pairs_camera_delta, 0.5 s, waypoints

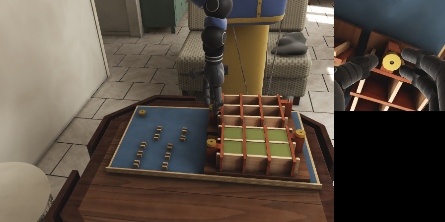R 171 -22 1104, 8 82 57, -14 -55 82, 34, tips 0 -29 177, 15 28 178, -15 27 178. Camera 1493, -8 -82 -57

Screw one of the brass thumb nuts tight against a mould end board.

position x=+1 y=-1 z=+1 rotation rx=+0.2 ry=+2.3 rz=+1.4 grip=-29 thumb thumb_x=+0 thumb_y=+12 thumb_z=-2 index index_x=+0 index_y=-9 index_z=-2 middle middle_x=+0 middle_y=-9 middle_z=-1
